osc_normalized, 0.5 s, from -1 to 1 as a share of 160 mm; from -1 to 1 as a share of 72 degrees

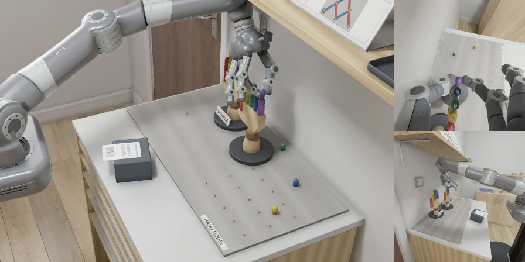R 786 -35 263, 6 -58 -82, -98 -18 6, 10, tips 0 -19 175, 30 94 176, 0 14 177, -30 94 176. Base. Camera 99 -1262 1127, 30 75 -59, 93 -37 0

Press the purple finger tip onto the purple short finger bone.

[0.000, -0.009, 0.002, 0.000, 0.000, 0.000, 1.00, 0.000, 0.000, 0.000, 0.000, 0.000, 0.000, 0.000, 0.000, 0.000, 0.000, 0.000, 0.000, 0.000, 0.000, 0.000]
